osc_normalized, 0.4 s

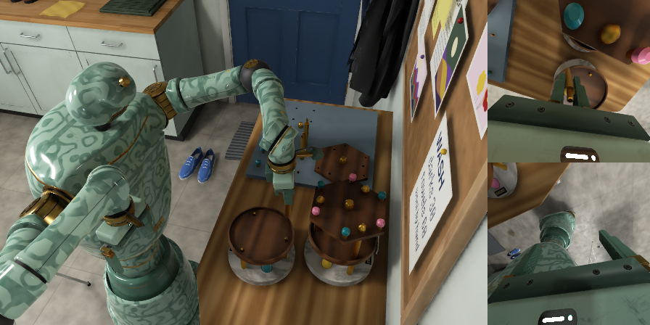R 274 -200 245, 0 0 -100, 0 -100 0, 110. L 543 99 207, 13 5 -99, 32 -95 -1, 15. Base. Camera 744 -541 1016, -32 63 -71, 91 41 -5

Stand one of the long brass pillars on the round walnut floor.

[0.000, 0.000, 0.000, 0.000, 0.000, 0.000, -1.00, 0.101, -0.353, -0.041, -0.004, 0.008, -0.011, 1.00, 0.000, 0.000, 0.000]
